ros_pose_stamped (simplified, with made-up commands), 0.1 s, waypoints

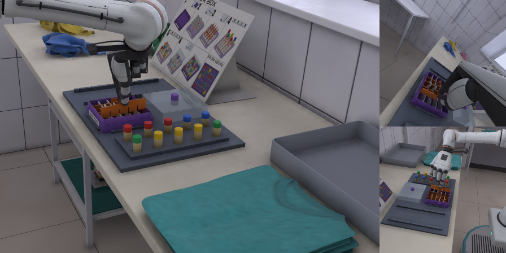R 572 38 954, 9 12 -99, 10 99 13, 0, tips 21 57 176, 23 74 178, 9 64 89, -14 60 79, -31 60 72. Base. Camera 138 -1096 1460, 44 79 -43, 88 -47 5
pose: {position: {x: 0.5722, y: 0.0381, z: 0.9544}, orientation: {x: 0.050, y: 0.996, z: 0.061, w: 0.044}}
gripper: {position: 0.0000}
thumb: {thumb_x: 0.0211, thumb_y: 0.0568, thumb_z: 0.1763}
index: {index_x: 0.0234, index_y: 0.0743, index_z: 0.1784}
middle: {middle_x: 0.0093, middle_y: 0.0636, middle_z: 0.0886}
ring: {ring_x: -0.0141, ring_y: 0.0601, ring_z: 0.0794}
little: {little_x: -0.0313, little_y: 0.0597, little_z: 0.0723}
base: {forward: 0.0000, left: 0.0000, turn_left: 0.000}

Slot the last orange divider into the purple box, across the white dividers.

pose: {position: {x: 0.5733, y: 0.0380, z: 0.9463}, orientation: {x: 0.052, y: 0.997, z: 0.059, w: 0.023}}
thumb: {thumb_x: 0.0224, thumb_y: 0.0702, thumb_z: 0.1716}
index: {index_x: 0.0251, index_y: 0.0611, index_z: 0.1740}
middle: {middle_x: 0.0093, middle_y: 0.0636, middle_z: 0.0884}
ring: {ring_x: -0.0143, ring_y: 0.0604, ring_z: 0.0790}
little: {little_x: -0.0303, little_y: 0.0588, little_z: 0.0727}
base: {forward: 0.0001, left: 0.0002, turn_left: 0.000}
